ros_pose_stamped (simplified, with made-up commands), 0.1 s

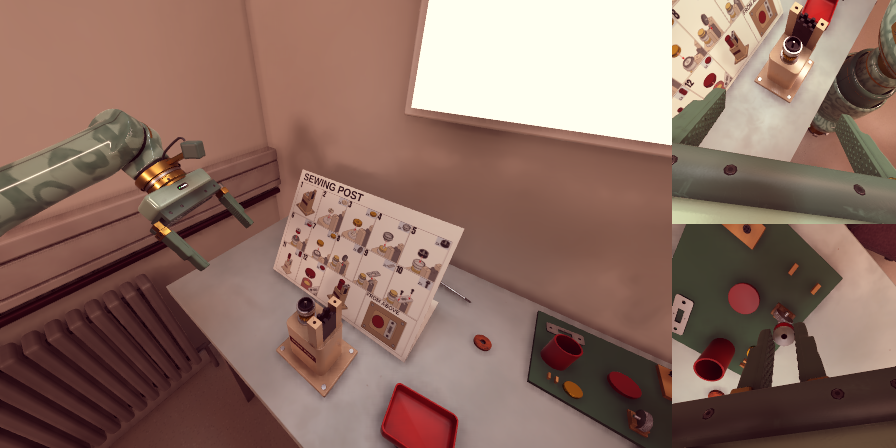R 333 -529 121, 0 -1 -100, -96 -27 0, 21. L 504 209 260, -19 -62 -76, -96 29 0, 110. Base. Camera 172 3 542, 81 3 -59, 3 -100 0
right_pose: {position: {x: 0.3334, y: -0.5285, z: 0.1209}, orientation: {x: 0.796, y: -0.606, z: 0.005, w: 0.005}}
right_gripper: {position: 0.0211}
left_pose: {position: {x: 0.5043, y: 0.2088, z: 0.2603}, orientation: {x: 0.558, y: -0.754, z: 0.205, w: 0.280}}
left_gripper: {position: 0.1100}
base: {forward: 0.0000, left: 0.0000, turn_left: 0.000}

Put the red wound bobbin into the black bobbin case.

right_pose: {position: {x: 0.3322, y: -0.4984, z: 0.1154}, orientation: {x: 0.761, y: -0.648, z: 0.003, w: 0.007}}
right_gripper: {position: 0.0168}
left_pose: {position: {x: 0.5045, y: 0.2089, z: 0.2606}, orientation: {x: 0.558, y: -0.754, z: 0.205, w: 0.279}}
base: {forward: 0.0000, left: 0.0000, turn_left: 0.001}
